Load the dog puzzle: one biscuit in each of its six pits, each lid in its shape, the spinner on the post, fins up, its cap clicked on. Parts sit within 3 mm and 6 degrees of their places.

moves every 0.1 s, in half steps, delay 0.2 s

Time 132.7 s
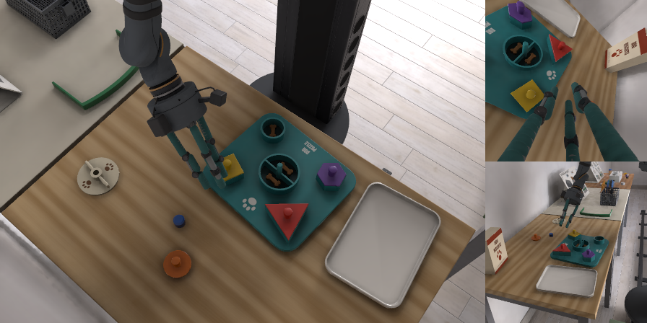C561 R484715368537573443539432438035e468608433

R491500486501538502500
R491500486501538502500
R491502486500536500500
R490502488500536500500
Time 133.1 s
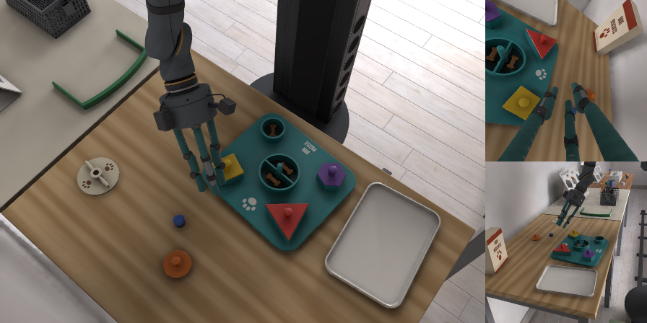C561 R482715366520574435520432429035e475606434

R489502486500538500500
R490500485498538501500e544506500
R493500485498538501500e546508496
R491500486500538500500
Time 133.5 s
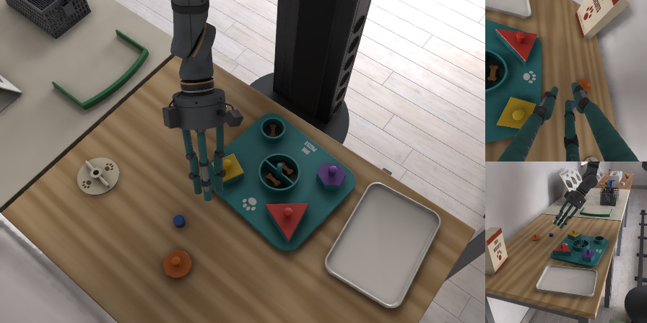C561 R480716363502574433500433426035e483607434

R491502486501536502500
R492502484501536502500
R490502485500538503500
R491502486500538503500
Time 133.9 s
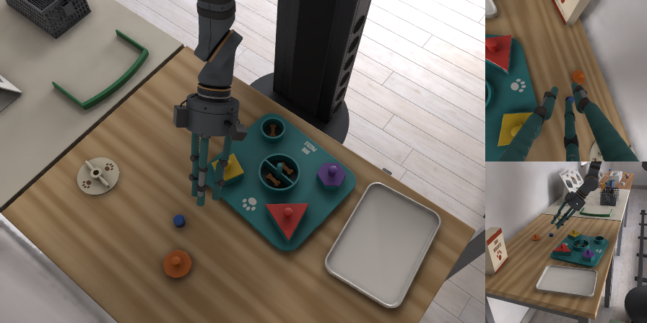C561 R478716360484574435480433429035e492607432

R490502488501538502500
R491502486500538500500
R491502486498538501500
R490502488500538503500
